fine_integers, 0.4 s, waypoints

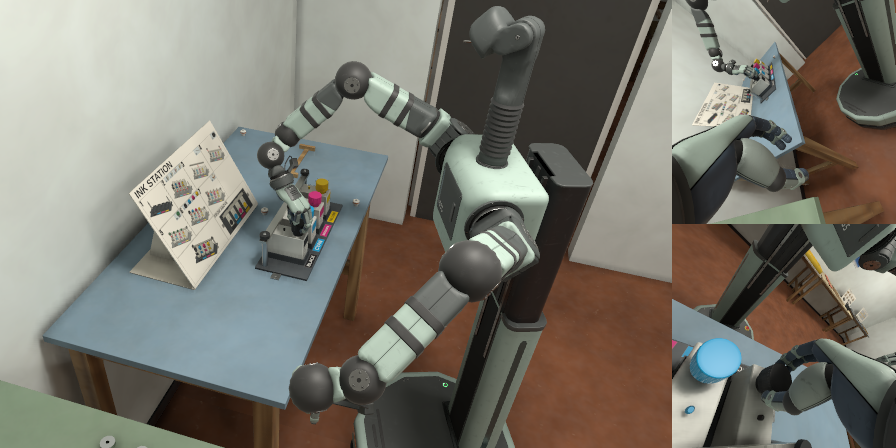R 459 -192 943, 0 0 -100, -68 74 0, 31, tips 12 17 104, 20 61 105, 5 61 105, -8 34 49. L 453 430 1011, 0 0 -100, 0 100 0, 39, tips 13 -14 105, 20 -65 105, 5 -65 105, -8 -34 56. Base. Camera 523 1042 1864, -11 -80 -59, -99 8 7
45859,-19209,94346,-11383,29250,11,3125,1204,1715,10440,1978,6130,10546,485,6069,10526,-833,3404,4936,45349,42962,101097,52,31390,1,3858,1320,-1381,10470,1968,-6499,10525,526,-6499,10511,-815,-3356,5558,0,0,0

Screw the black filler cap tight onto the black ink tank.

45777,-19322,94181,-831,31392,-28,1611,1436,3016,10138,1884,5463,10433,490,5325,10328,-833,3501,4798,45347,42920,101117,55,31389,8,3821,1338,-1370,10460,1970,-6546,10525,508,-6506,10523,-817,-3355,5569,3,-9,-2
